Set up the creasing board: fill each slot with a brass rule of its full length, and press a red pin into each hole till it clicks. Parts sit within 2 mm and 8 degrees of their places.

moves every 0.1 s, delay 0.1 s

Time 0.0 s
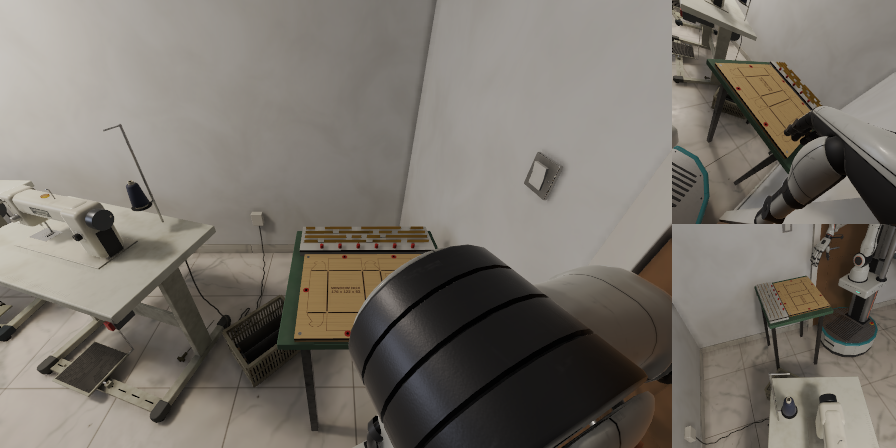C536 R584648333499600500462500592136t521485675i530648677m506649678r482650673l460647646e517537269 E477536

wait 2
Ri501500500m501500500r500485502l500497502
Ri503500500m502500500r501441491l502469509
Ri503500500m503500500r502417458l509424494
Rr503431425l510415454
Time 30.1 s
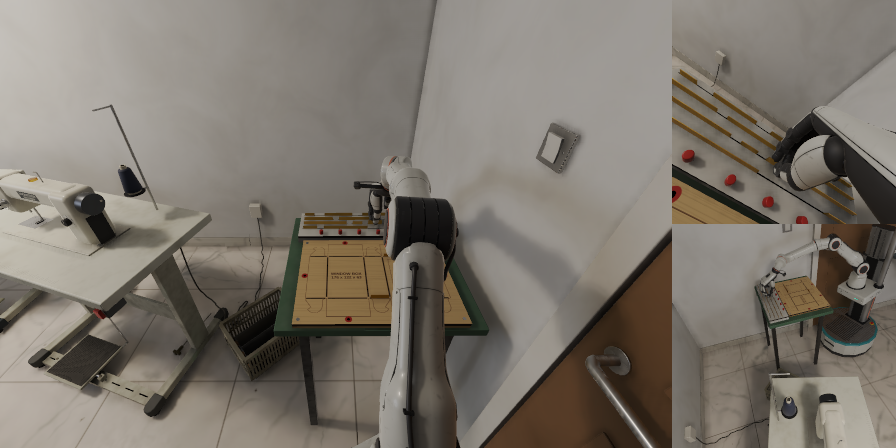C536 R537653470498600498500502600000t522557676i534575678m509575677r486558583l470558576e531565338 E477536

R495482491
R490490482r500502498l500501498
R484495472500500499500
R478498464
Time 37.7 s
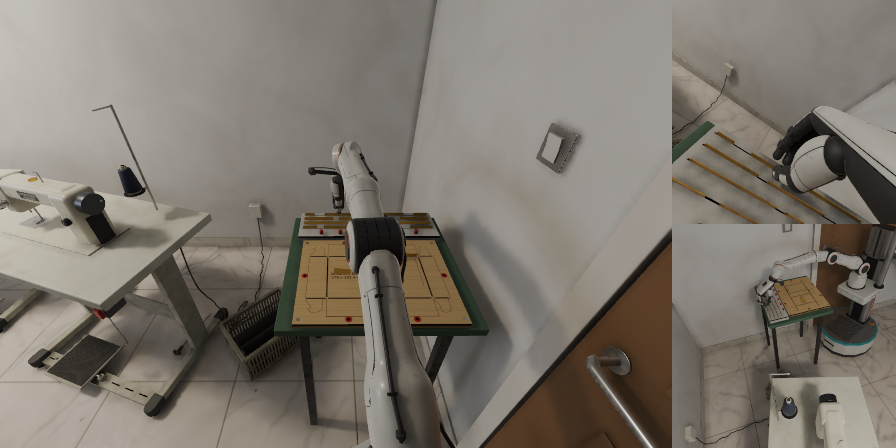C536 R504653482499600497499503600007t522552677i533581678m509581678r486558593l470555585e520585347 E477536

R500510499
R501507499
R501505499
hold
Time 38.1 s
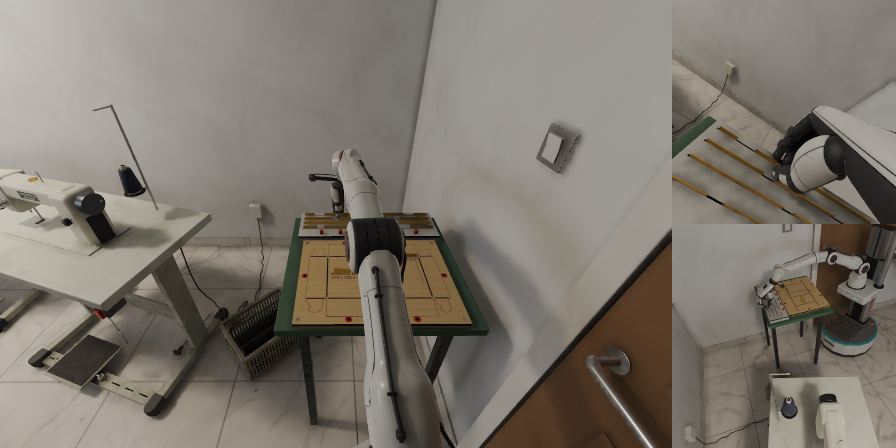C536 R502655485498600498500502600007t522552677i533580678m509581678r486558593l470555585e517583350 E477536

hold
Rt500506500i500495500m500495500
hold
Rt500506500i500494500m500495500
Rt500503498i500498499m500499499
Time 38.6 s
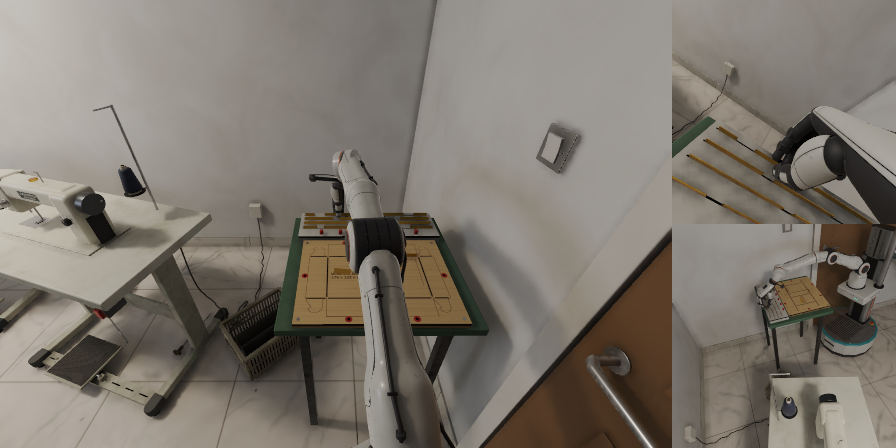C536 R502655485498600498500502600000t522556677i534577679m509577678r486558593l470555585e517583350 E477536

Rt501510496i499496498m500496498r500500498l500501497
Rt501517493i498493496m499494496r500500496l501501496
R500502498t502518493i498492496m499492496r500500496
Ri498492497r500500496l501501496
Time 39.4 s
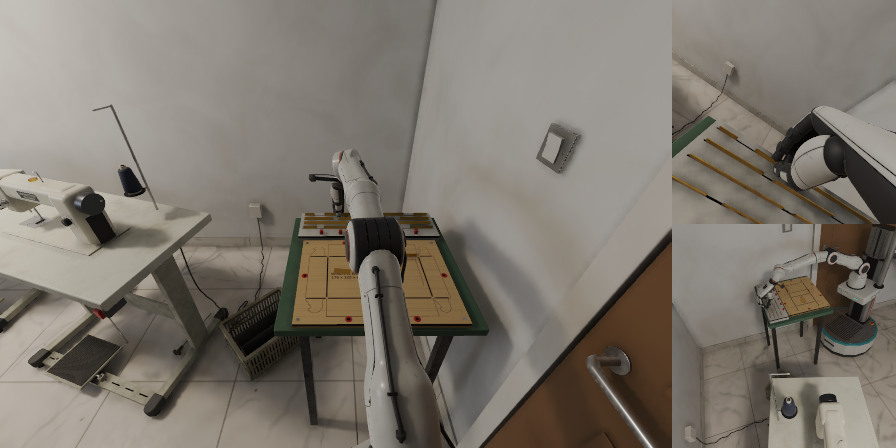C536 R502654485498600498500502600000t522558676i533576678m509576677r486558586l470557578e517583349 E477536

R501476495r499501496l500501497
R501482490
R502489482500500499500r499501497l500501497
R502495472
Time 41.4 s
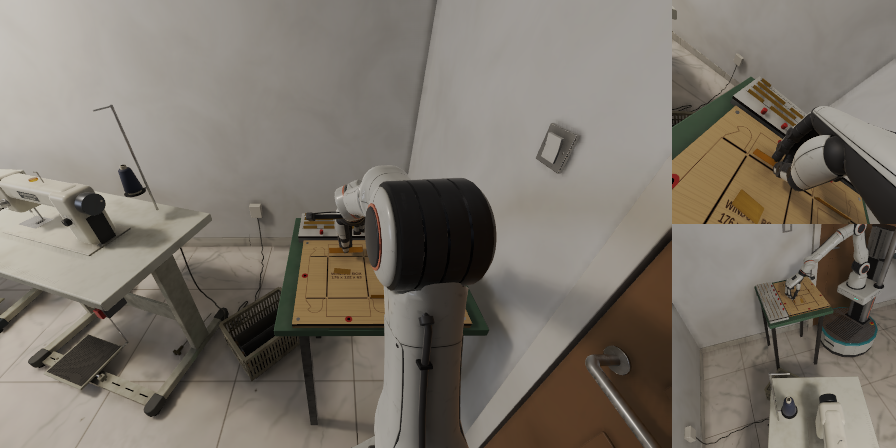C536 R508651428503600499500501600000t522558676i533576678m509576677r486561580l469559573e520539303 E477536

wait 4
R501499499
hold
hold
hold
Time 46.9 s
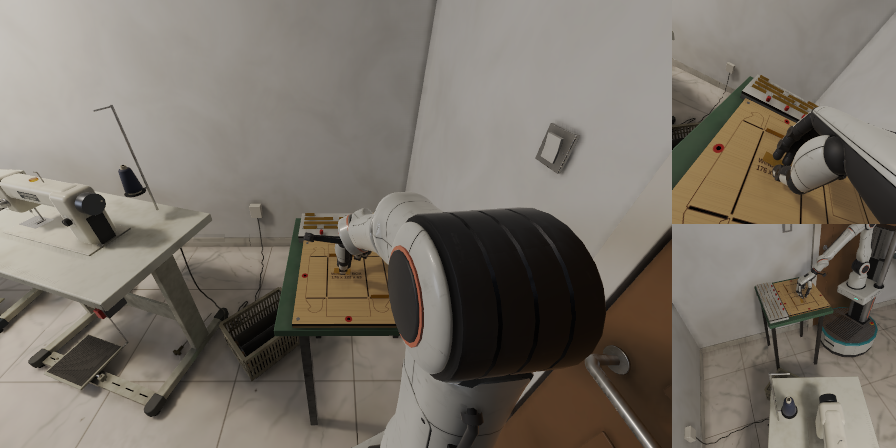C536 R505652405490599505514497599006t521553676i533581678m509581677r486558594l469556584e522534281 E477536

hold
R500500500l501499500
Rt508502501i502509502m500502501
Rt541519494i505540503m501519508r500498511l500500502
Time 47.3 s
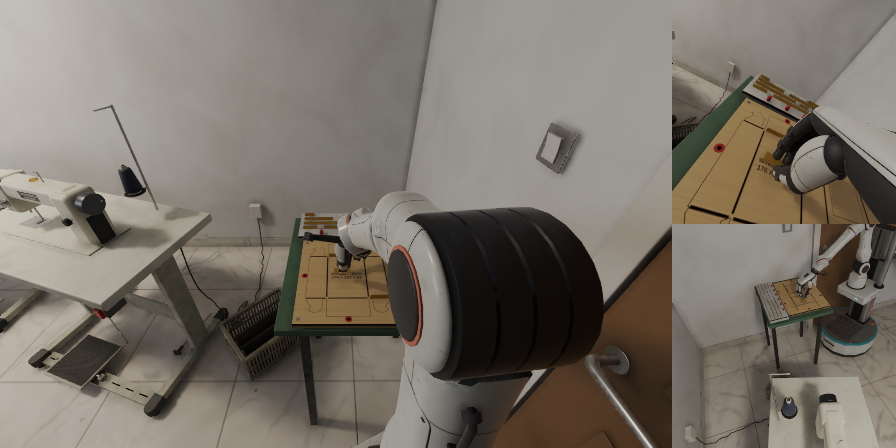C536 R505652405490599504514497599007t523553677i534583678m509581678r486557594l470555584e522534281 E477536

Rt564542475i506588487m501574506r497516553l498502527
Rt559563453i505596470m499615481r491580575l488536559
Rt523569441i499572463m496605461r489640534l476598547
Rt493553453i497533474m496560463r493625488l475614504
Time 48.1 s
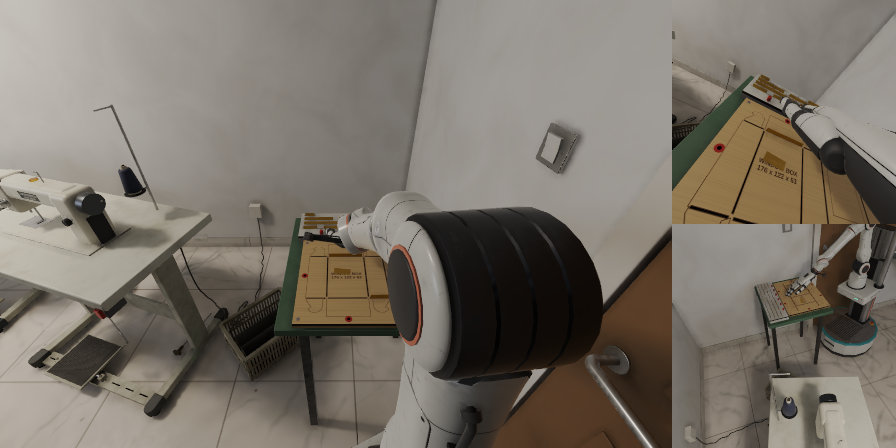C536 R505652405490599504514497599032t582643609i533690652m506702659r476693651l444664631e522534281 E477536

Rt476448517i489394529m502362469r508374487l515414507
Rt458439501i498410506m503399435r509386443l522396466
Rt460450494m503461444r503442427l517428443
Rt475472492i501482496m501494480r501488458
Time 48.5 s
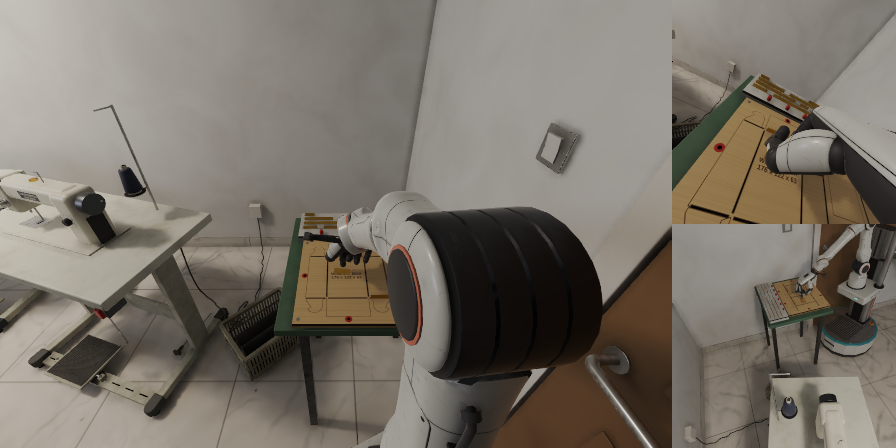C536 R505652405490599504513498599000t550584622i524577680m508565621r484560622l461561619e522534281 E477536

Rt489490494i500499500m501498491r501500486l504498484
Rt490496494i500500499m501499493r501501496l502500493
R500501500i500497499l501501494
R500502500500501500500t497498498i500499500m500500498
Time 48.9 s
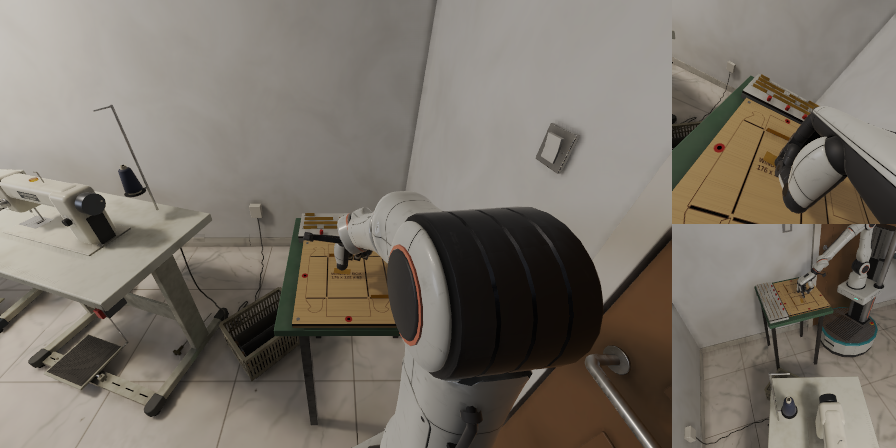C536 R505652405490599504513497599000t531563615i524569677m509561606r486557595l469554586e522534282 E477536

R500504499
R500505499t499500499
R500505500
R500504500
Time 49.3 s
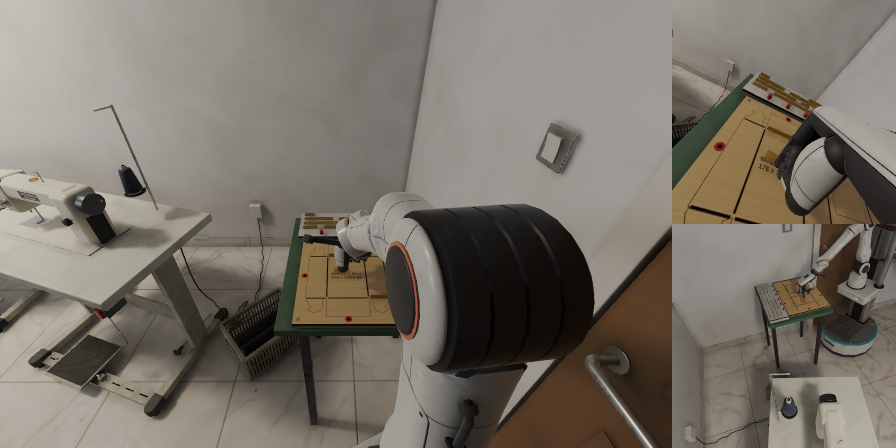C536 R505654405490599504514498599000t530563614i525567677m509562606r486557594l469555584e522534283 E477536

R500504500
R500505499
R501505499
R501503500
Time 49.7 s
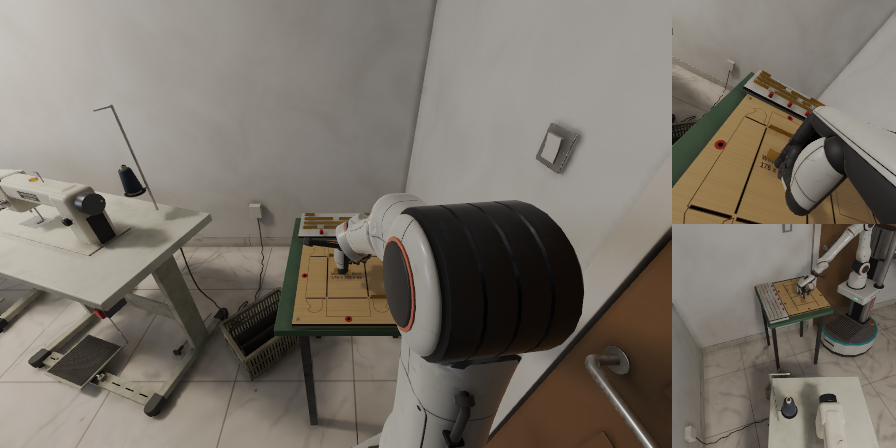C536 R505656405490599504514497599000t530563614i525567677m509562606r486557594l469555584e522534284 E477536

R501502500
R500502499
R500502499
R500502499
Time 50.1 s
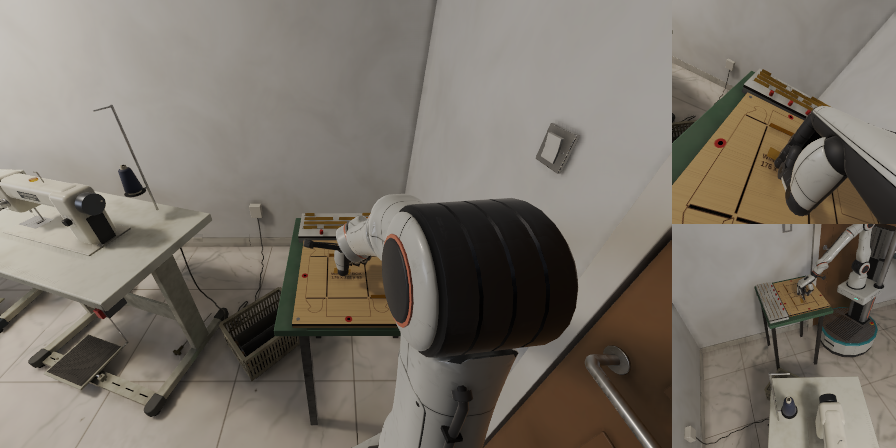C536 R505658405490599504514497599000t530563614i525567677m509562606r486557594l469555584e522534285 E477536

R501503500
R500503500
R500499499
hold
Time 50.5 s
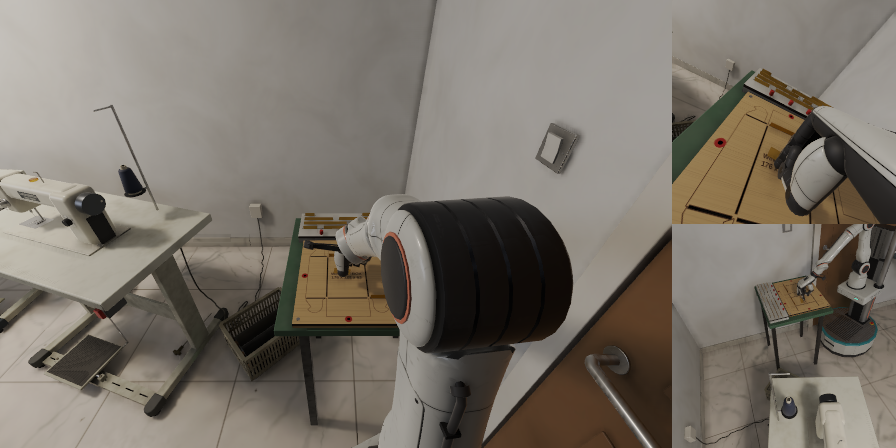C536 R505658405490599504514497599000t530563614i525567676m509562606r486557594l469555584e522535285 E477536

hold
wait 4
R501501500
R501501501
R501501502
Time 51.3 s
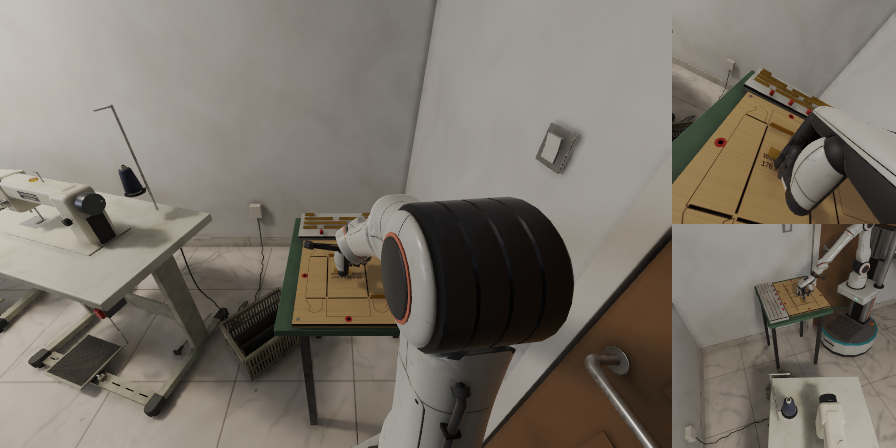C536 R505658405490599504514497599000t530562614i525566676m509562606r486557594l469555584e522535286 E477536

R501501503
R501501505i499504501
R502501505
R502501506i499505502
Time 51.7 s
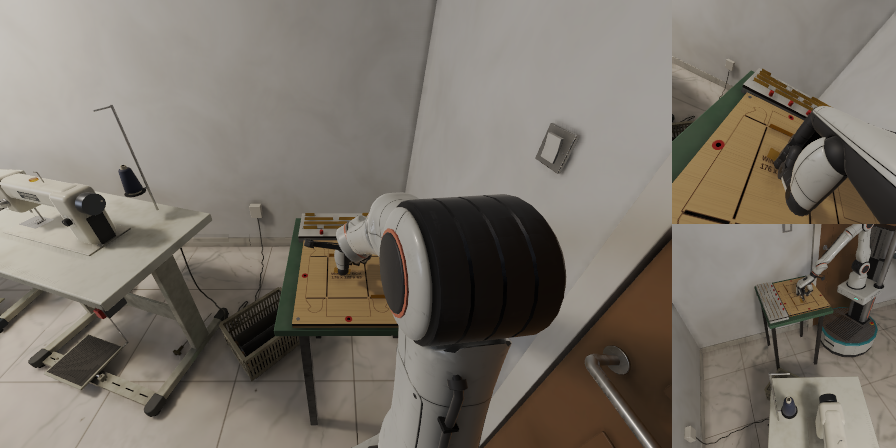C536 R505658407490599504514497599000t530562614i525565676m509562606r486557594l469555584e521535288 E477536

R501500505i499505502
R501501505i499506502
R502501506i499506502
R500500500i499506502
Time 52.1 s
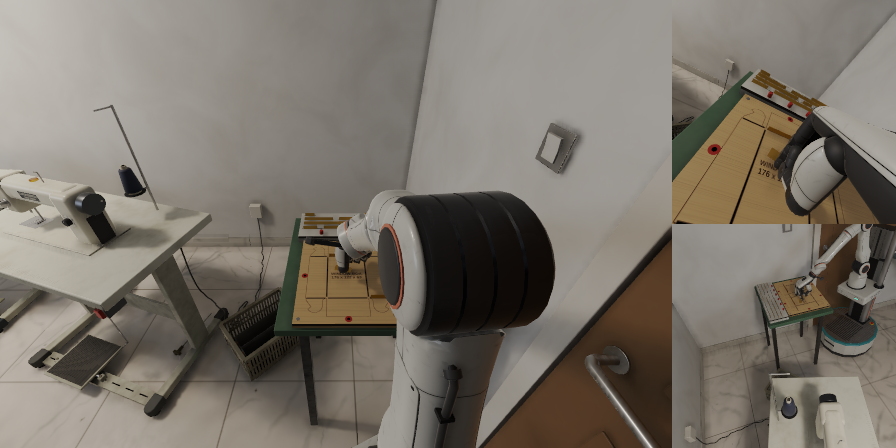C536 R505658410490599504514497599000t530563614i525566676m509562606r486557594l469555584e521535290 E477536

R500501497i499506502
hold
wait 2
Ri499502501
hold
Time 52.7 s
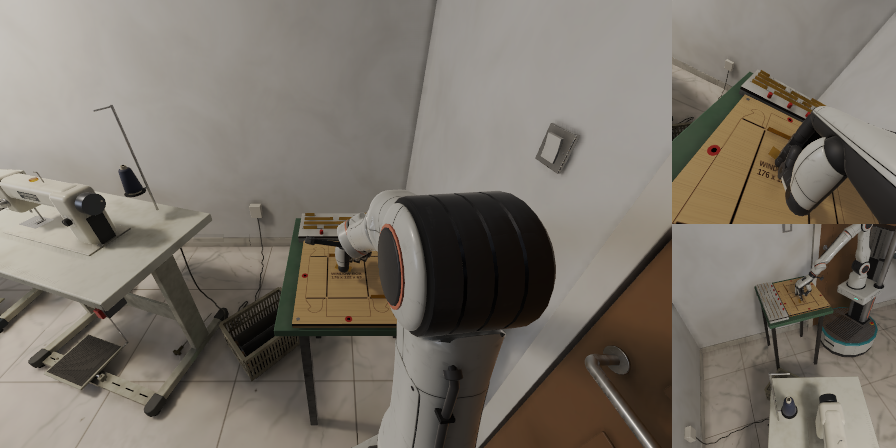C536 R505658409490599504514497599000t530563614i524570677m509562606r486557594l469555584e521535289 E477536

R501502500500498500500i500501500
R501501502500497500500i499504501
R501501504500496500500
R501501505500495499500i499505502
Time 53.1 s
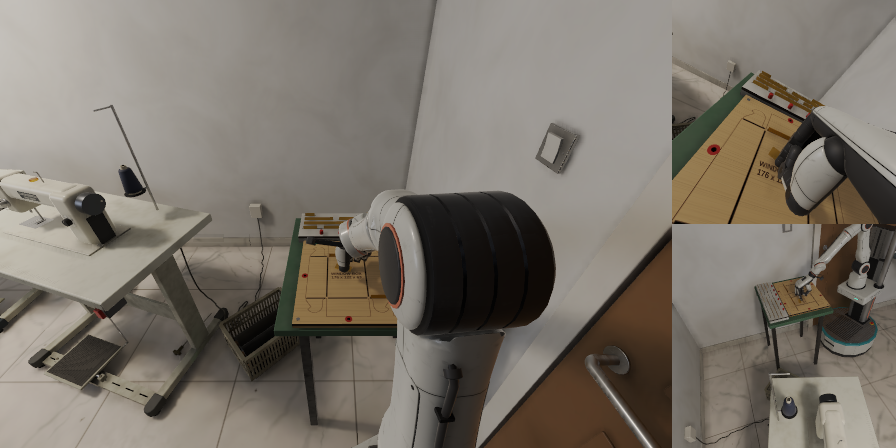C536 R505658410489599504511497599000t530563614i524570677m509562606r486557594l469555584e522535290 E477536

R502501506500495499500i499505502
R502501506500495500500i499504501
R502501506500495500500i500499500
R501501506500496500500i500497499
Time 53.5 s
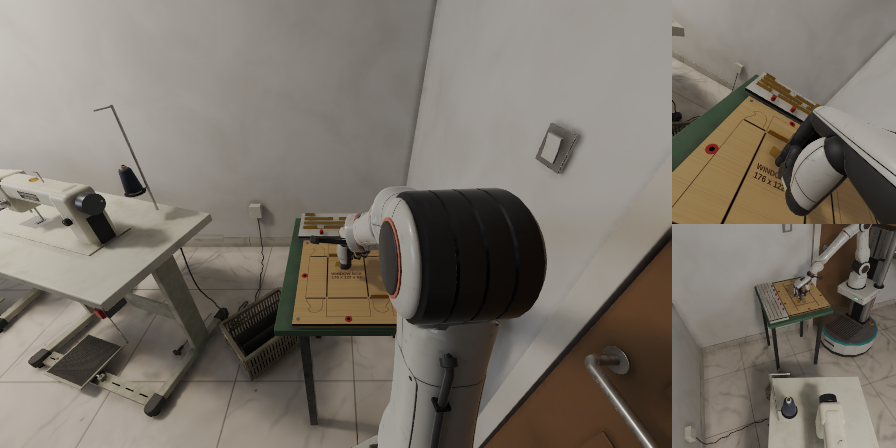C536 R506658412490599503504497600000t530563614i524570677m509562606r486557594l469555584e522536293 E477536

R501500505500496500500
R501500505500495500500
R501500505500495500500i500501500
R501500505500496501500
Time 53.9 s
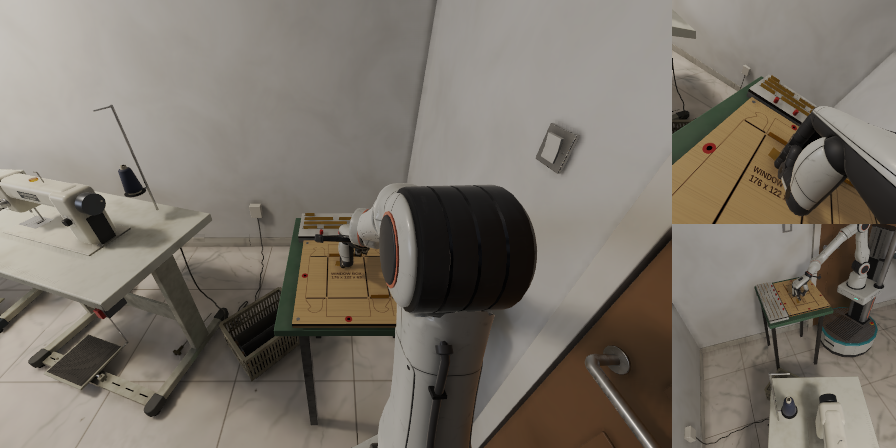C536 R506658415490599502496497600000t530563614i525566676m509562606r486557594l469555584e522537295 E477536

R501500506500496501500i500499500
R502500506501495500500i500500501
R501499505501496500500
R501499505500498500500i499505501
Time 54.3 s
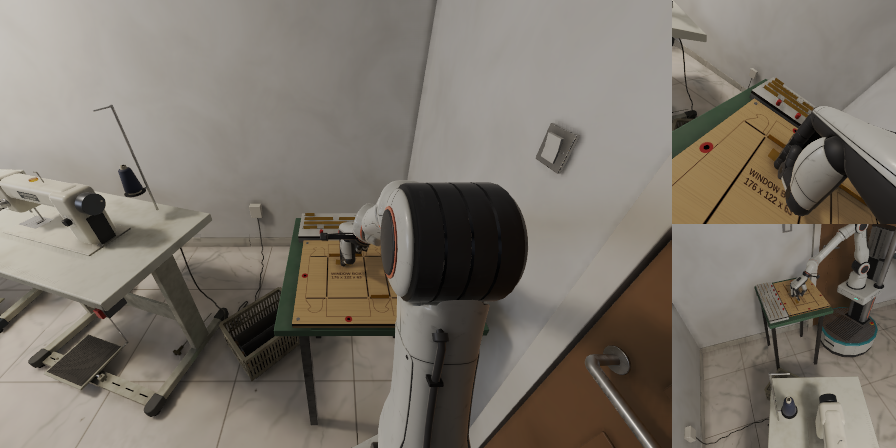C536 R507658417489599502490497599000t530563614i525564676m509562606r486557594l469555584e523537298 E477536

R501500505500499500500
R501500505i499503501
R501499504i499503501
Ri499503501
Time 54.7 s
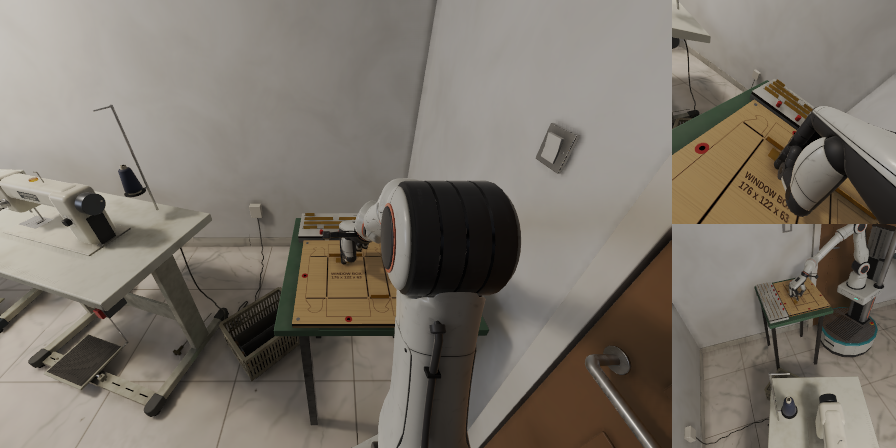C536 R507658420489599501488497599000t530562614i525565676m509562606r486557594l469555584e523538300 E477536

Ri499504501
hold
hold
R500497499i499505502
R500494498
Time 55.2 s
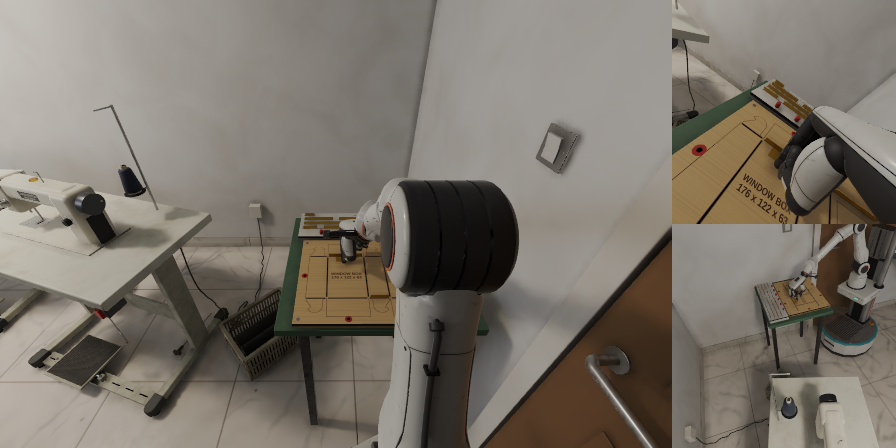C536 R507658420489599502488497599000t530562614i525566676m509562606r486557594l469555584e523538300 E477536

R500488500500501499500i500502501
R500484502500502498500i500498500
R499484506500504496500
R499486509500506495500
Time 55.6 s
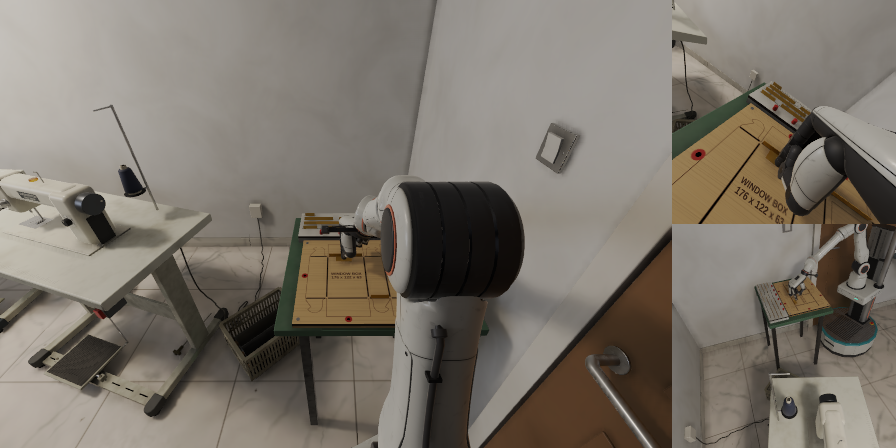C536 R507653421491600502490497600000t530563614i524568677m509562606r486557594l469555584e523537298 E477536

R499489510500506495500i500499500
R499493509501506495500i500500501
R499496506501504496500
R500498503
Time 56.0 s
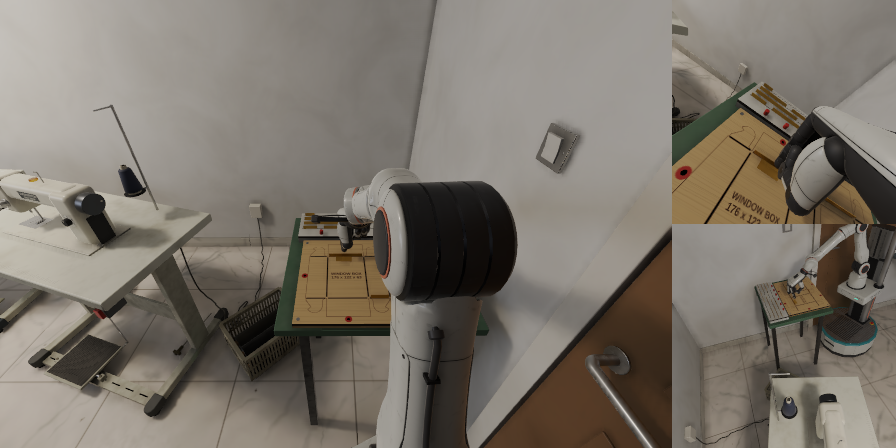C536 R507650425499600503499497600000t530563614i524568677m509562606r486557594l469555584e521538299 E477536

hold
hold
hold
Rt500501505i499508502
Rt499495531i497531506
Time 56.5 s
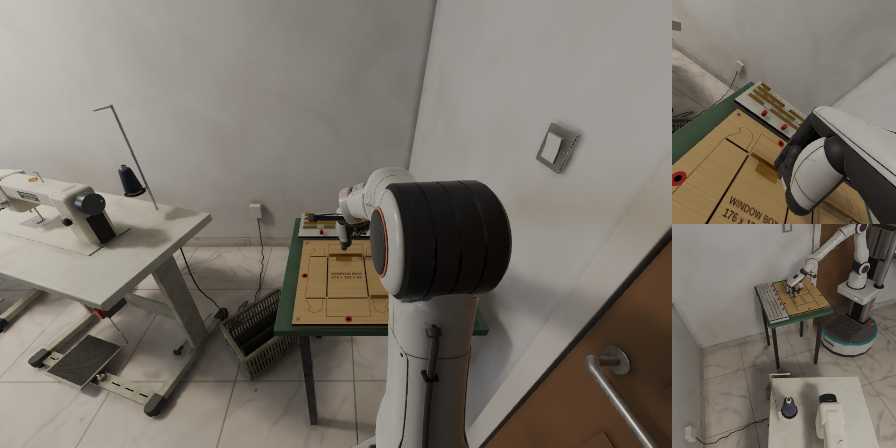C536 R507649426500600503499497600000t530563615i525568677m509562606r486557594l469555584e521538299 E477536

Rt495468557i496551506
Rt493435554i497564500l501500500
Rt494433529i499555494
Rt497454504
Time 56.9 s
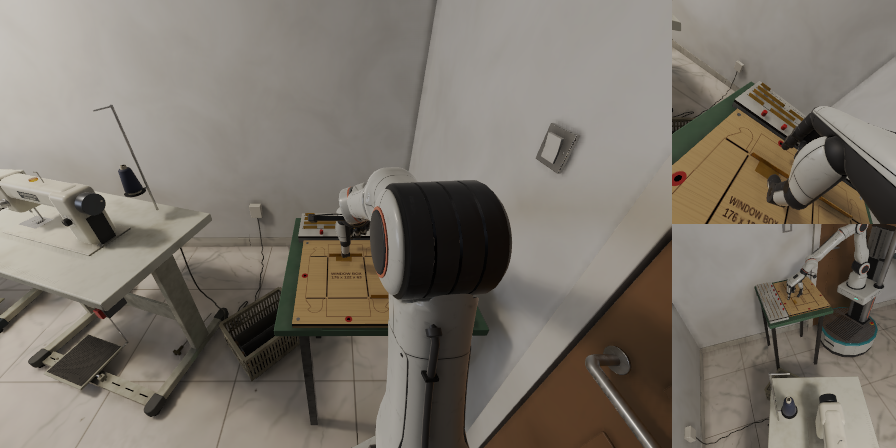C536 R507649426500600503499497600071t523504678i521632681m509562606r486557594l469555584e521538299 E477536

Rt499480497
hold
hold
R500500499t500505501i501499500
Rt500511502i500494502
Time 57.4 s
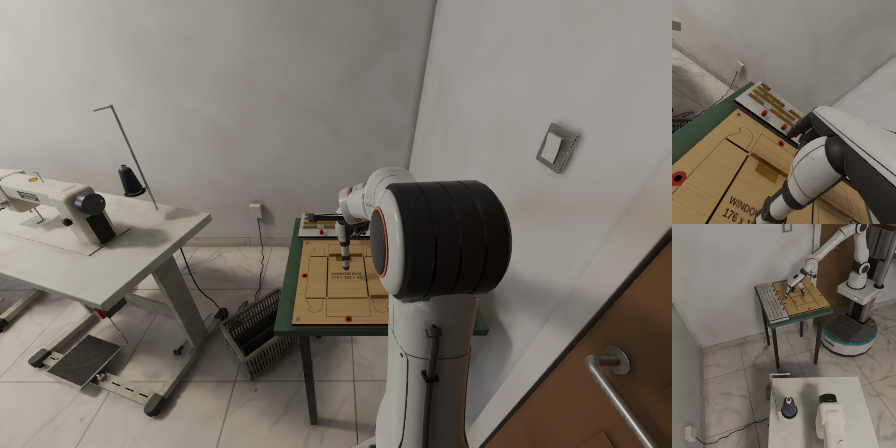C536 R507649426500600503500497600099t522484675i521648676m509562606r486557594l469555585e521538299 E477536

R500501499t500513501i500489501
R500501500t500512500i500490500
R500501499t499510499i500491499
R500500499t500511500i500490500
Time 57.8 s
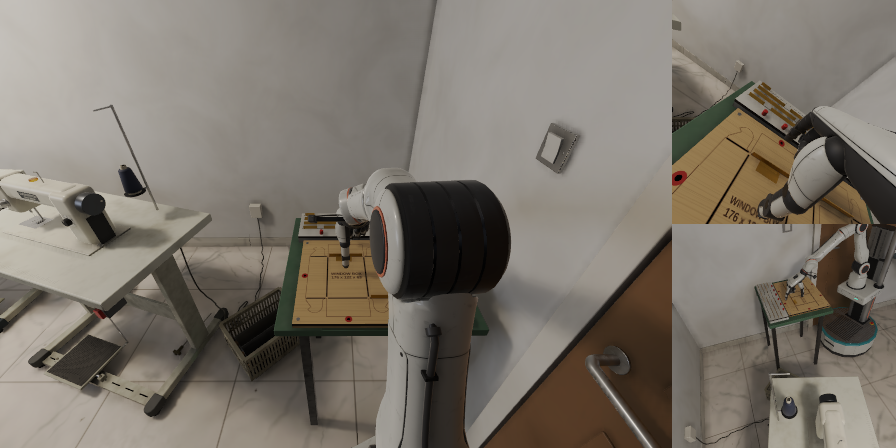C536 R507650426500600503500497600078t522499677i521635678m509562606r486557594l469555585e521538299 E477536

R500501499t500513500i500488500
Rt500513500i500488500
R501501499t500510500i500489500
Rt500508496i500488493
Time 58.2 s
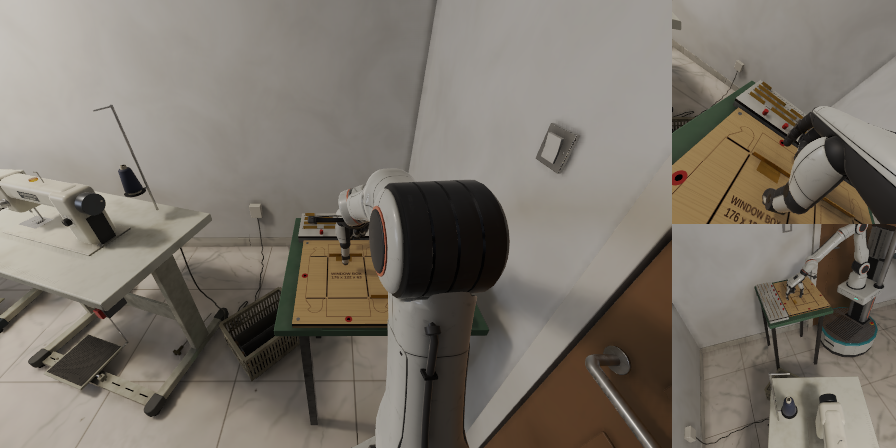C536 R507651426500600503499497600053t521516677i521619678m509562606r486557594l469555585e521538299 E477536

R501501500t500509489i500488486
R500501500t501510483i502488480
R500501499t500505488i502490486
Rt501504491i502490493
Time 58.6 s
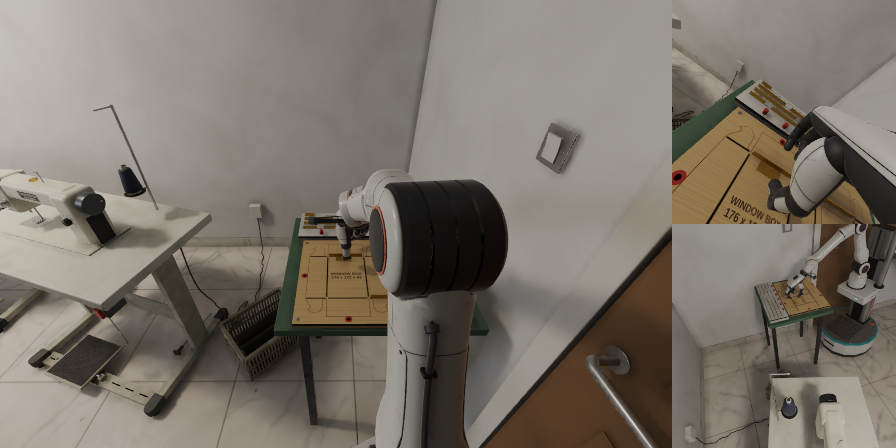C536 R507652426500600503500497600031t522529663i523601660m509562606r486557594l469555585e521538300 E477536

R500501499t501508494i501492499
Rt502511495i501496500
R500501499t500501499i500499499r500500499
Rt500501498i500495498m500500497r499500497l501501498
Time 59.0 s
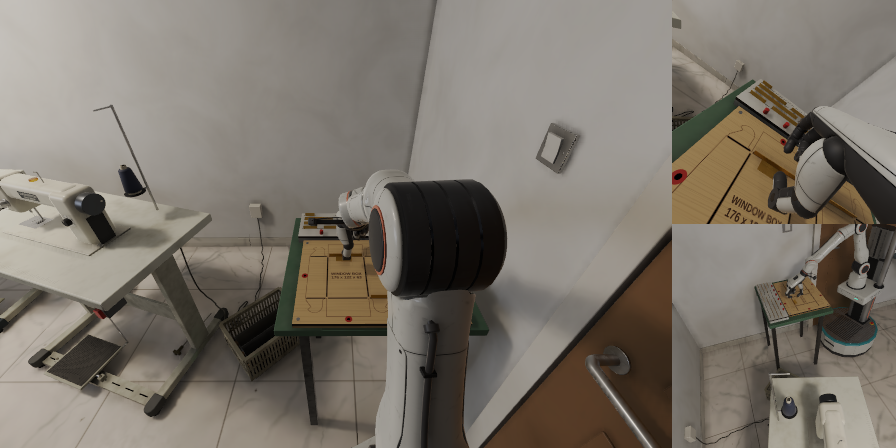C536 R507652426500600503499497600018t524538655i525593657m509562605r486557594l469555585e521538300 E477536

R501501499t500498500i500499500m499500500r499500500l501501500
R501501499t501505499m500500501
R500501499t501505499i500498499m500500501r500499500l500500501
R500501499t501503500i500501500m500500501r500499500
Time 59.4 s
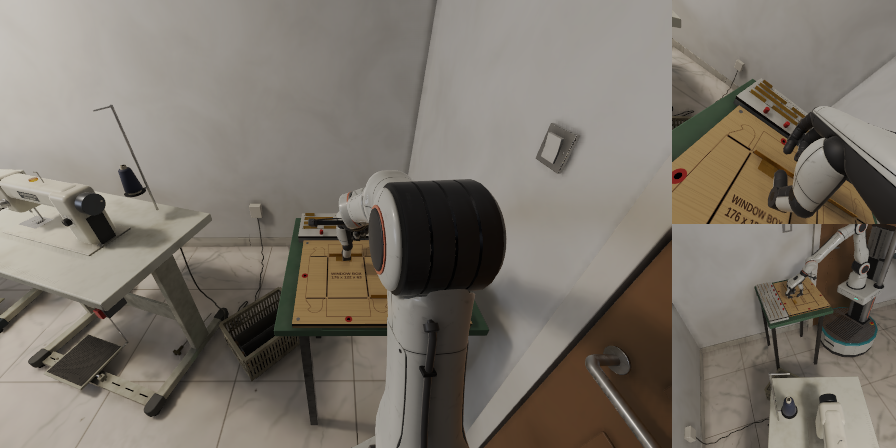C536 R507653426500600503499497600018t524537655i525592656m508561605r485557594l470556584e521538300 E477536

Rt500502499i500497499m500500499r500500499
R500501500t500500501i500501501m500500501r500500501
hold
R500500499
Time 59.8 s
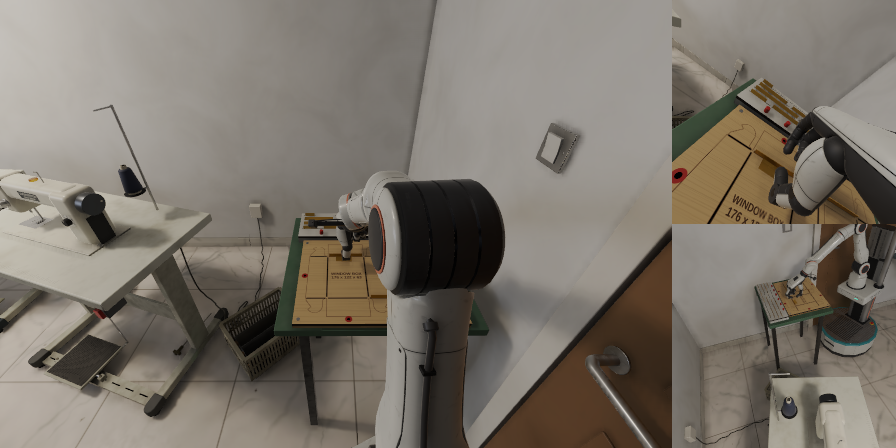C536 R507654426500600503500497600014t524541654i525591656m509561605r486557593l469556584e521539301 E477536

R501500499
R501501499
hold
R500501499
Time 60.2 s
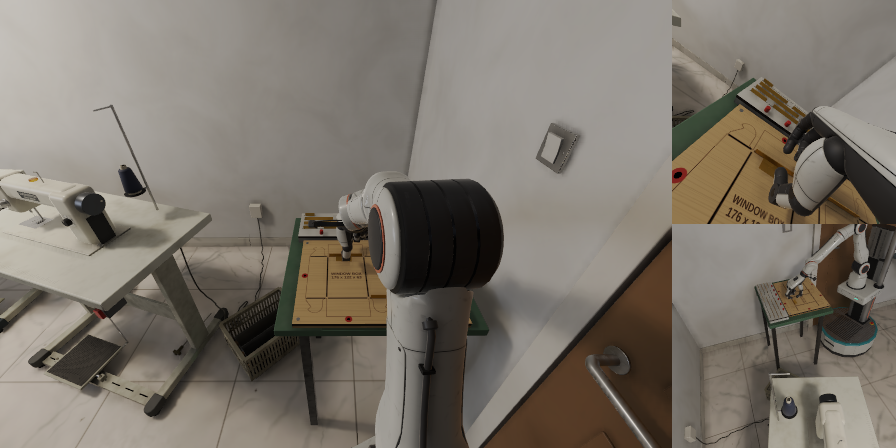C536 R507654426500600503499497600015t524541655i525592657m509561606r486557594l469556584e521539301 E477536

hold
hold
hold
R500500499
R501502499
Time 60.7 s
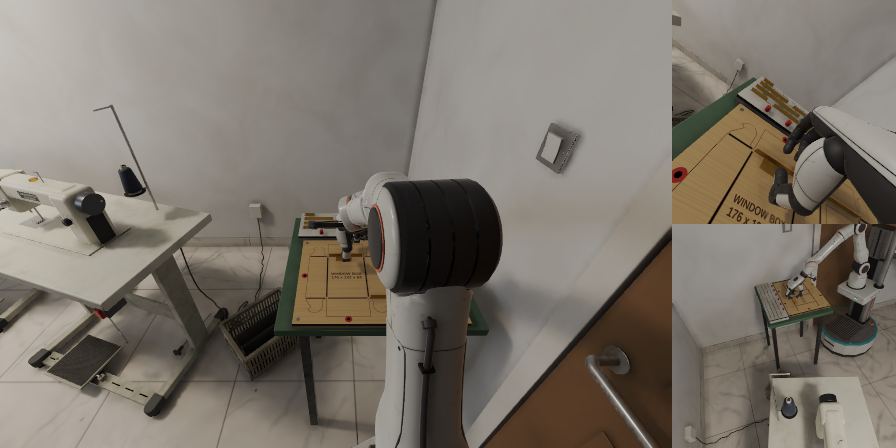C536 R507655426500600503500497600015t524541655i525592657m509561606r486557594l469556584e521539301 E477536

R501504499
R500505499
R500505499
R500505499
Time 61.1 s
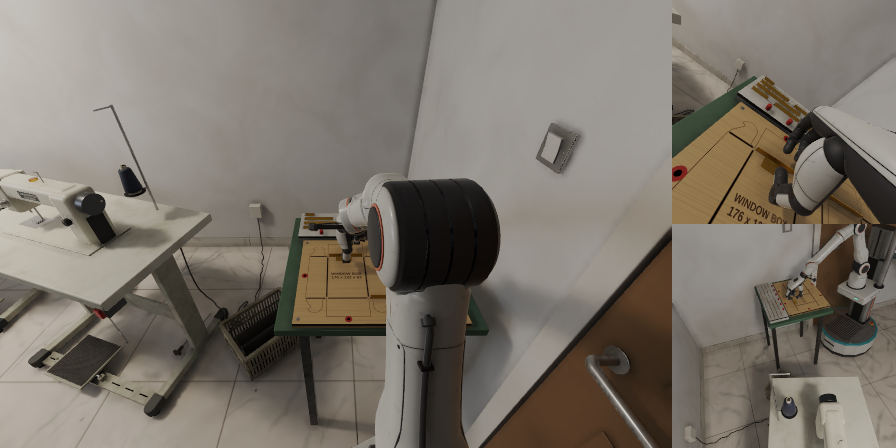C536 R507657425500600503499497600015t524541655i525592657m509561606r486557594l469556584e520539302 E477536

R501505500
R501505499
R500505499
R500504499
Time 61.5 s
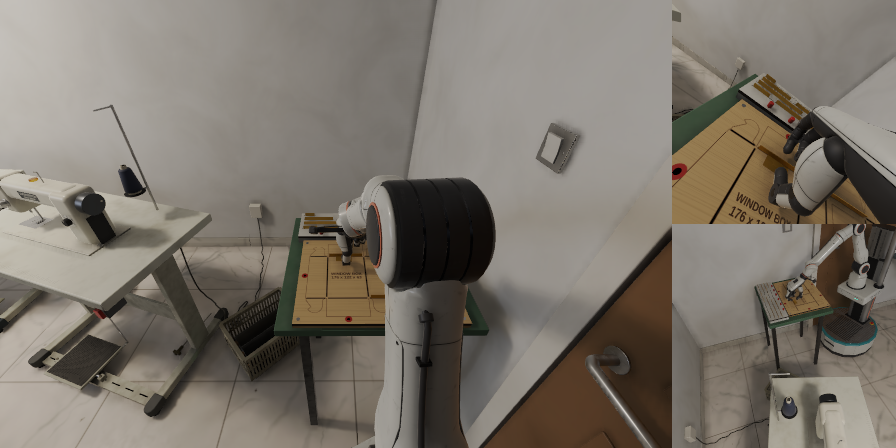C536 R507659426500600503499497600015t524541655i525592657m509561606r486557594l469556584e520540303 E477536

R500504500
R501503500
R500503499
R500502499
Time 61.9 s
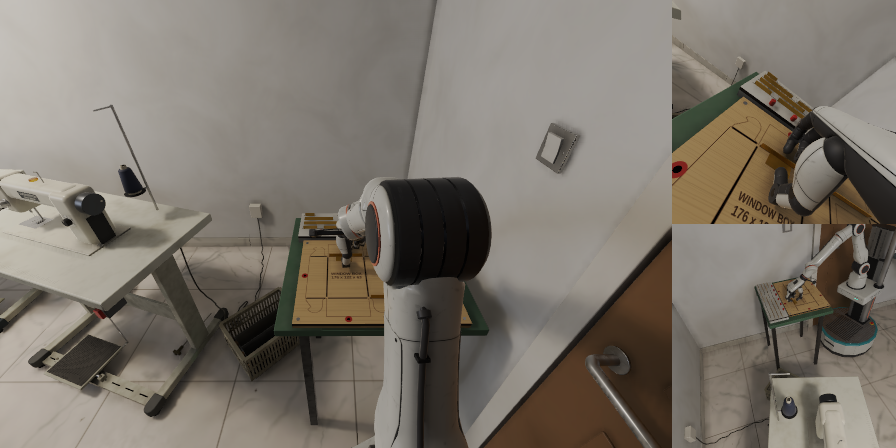C536 R507662426500600503500497600015t524541655i525592657m509561606r486557594l469556584e520540305 E477536

R500502499
R501502499
R501502499
R500502500
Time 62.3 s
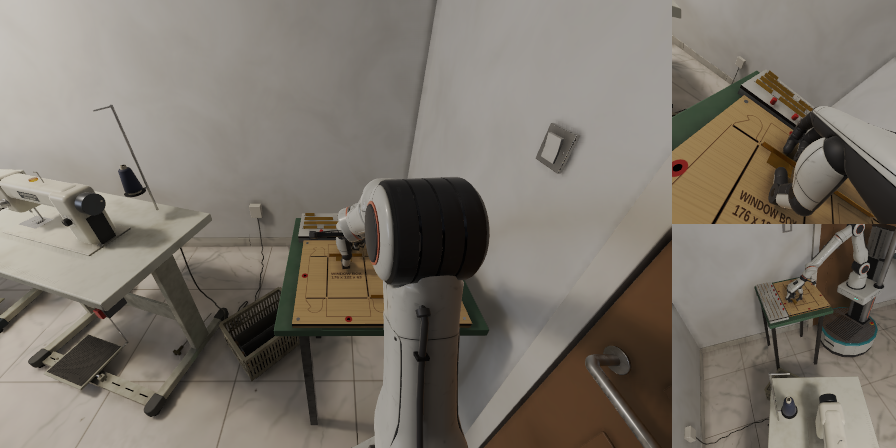C536 R507663425500600503500497600015t524541655i525592657m509561606r486557594l469556584e520541305 E477536

R500502499
R500499499
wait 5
R500500500
R500500501
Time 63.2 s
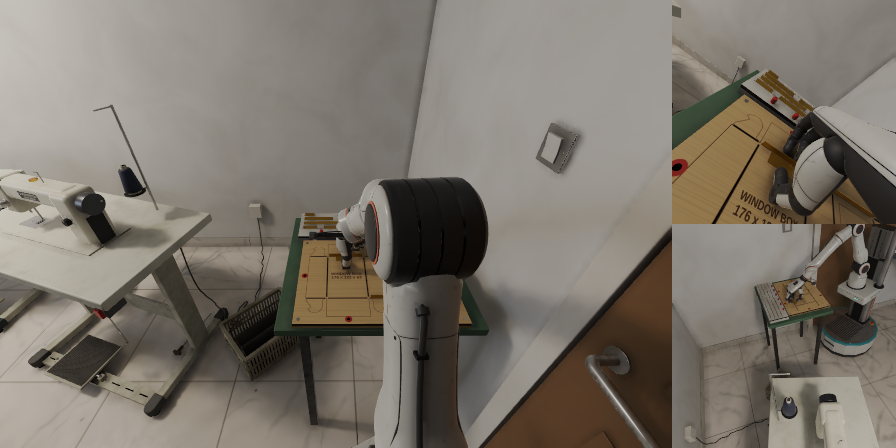C536 R507663426500600503499497600015t524541655i525592657m509561606r486557594l469556584e520541306 E477536

R500500501
R501500501t501501500
R501500502
R501500502
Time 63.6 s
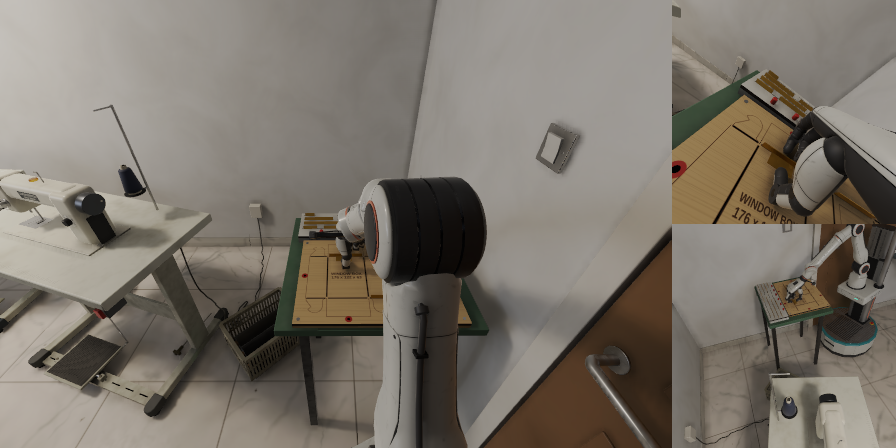C536 R507663426500600503499497600015t524540655i525592657m509561606r486557594l469556584e520541306 E477536

R500500502
R500500502
hold
hold
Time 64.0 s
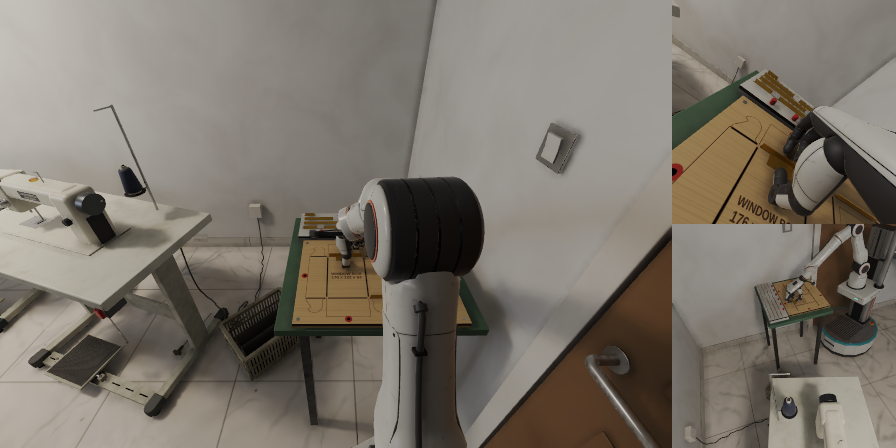C536 R507663427500600503499497600016t525540655i525592657m509561606r486557594l469556584e520541307 E477536

Rt500502499
hold
Rt500503499
hold
hold
R500500501i499501500
Rt499504500
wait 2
R501500501t500505499
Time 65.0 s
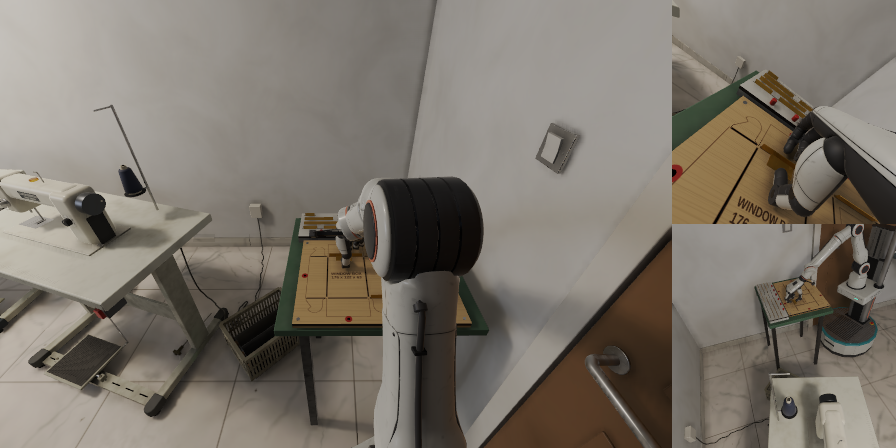C536 R507663428500600503500497600016t524539655i524593657m509561606r486557594l469556584e520541307 E477536

R501500502
Rt500506499
Ri500499500
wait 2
R501500500t501507498
R501500498
R501499499t501507498
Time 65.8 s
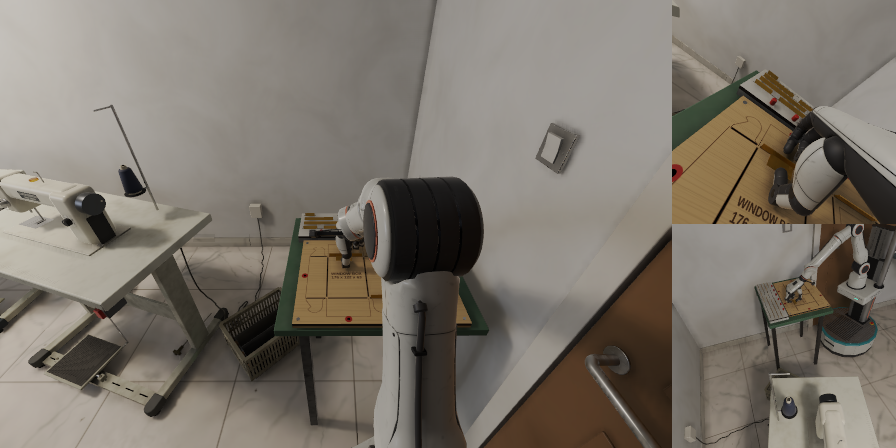C536 R507663427500600503500497600014t524541655i524592657m509561606r486557594l469556584e520541307 E477536

R500497500
hold
R500496501t500505498
hold
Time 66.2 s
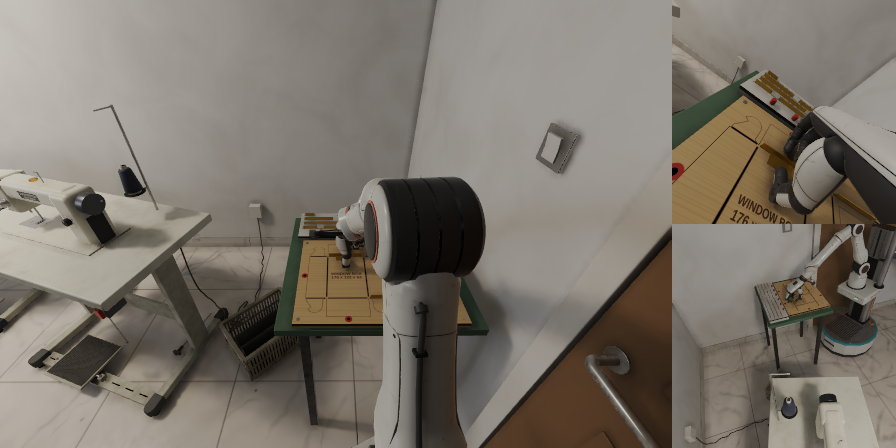C536 R507663427500600503499497600014t524542655i524592657m509561606r486557594l469556584e520541307 E477536

hold
Rt500504498
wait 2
R501497501
R501496501
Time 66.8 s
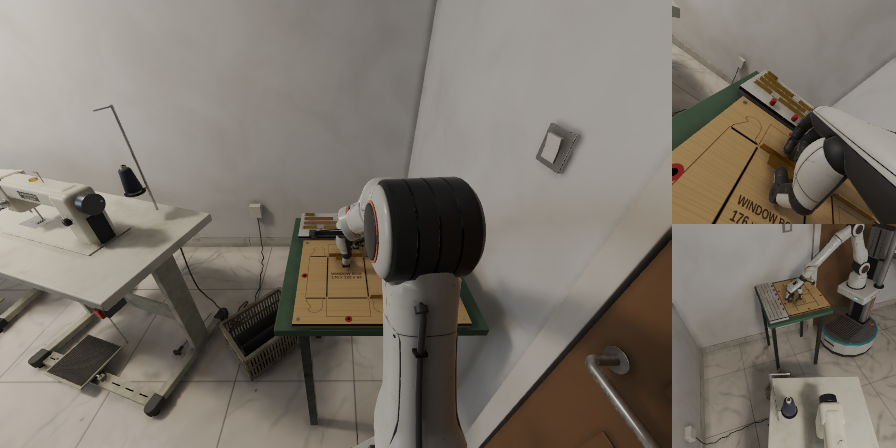C536 R507663427500600503499497600014t524541655i524592657m509561606r486557594l469556584e520541306 E477536

R500495501
R500495502
R500495502
R500495502
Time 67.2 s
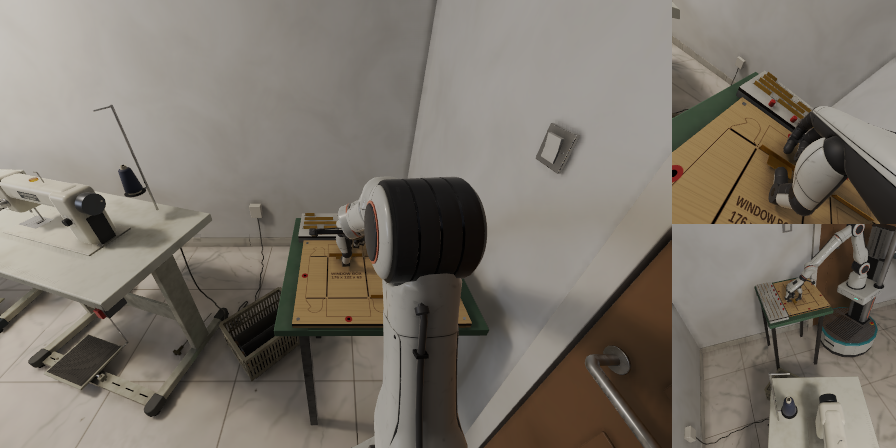C536 R507661427500600503499497600014t524541655i524592657m509561606r486557594l469556584e520541306 E477536

R500495503t500504498
R501497503
R501498503t500501499
R500499503
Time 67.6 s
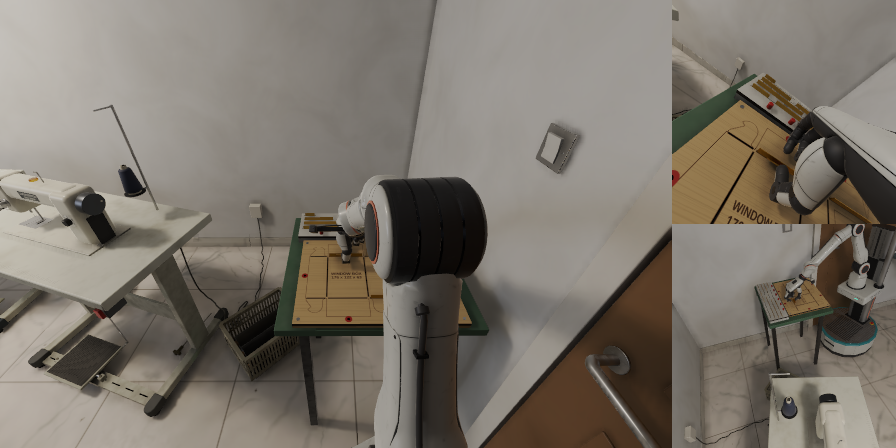C536 R507660429500600503500497600011t524545653i524592657m509561606r486557594l469556584e520541306 E477536

R500499504t500497502
R500499504t500497502
R500499503t500497502
R500500503
